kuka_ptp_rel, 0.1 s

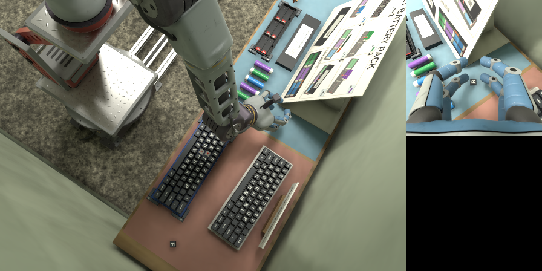R joints 9 56 109 -81 -46 109, 802 81 70, 40 66 -64, 86 -51 2, 21, tips 18 -18 146, 18 19 147, -18 19 147, -18 -19 147. Torso joints 546. Camera 771 -305 926, -13 23 -97, 84 54 2

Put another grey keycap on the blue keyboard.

PTP_REL {A1 -0.04, A2 0.51, A3 -0.18, A4 0.35, A5 -0.04, A6 -0.45}
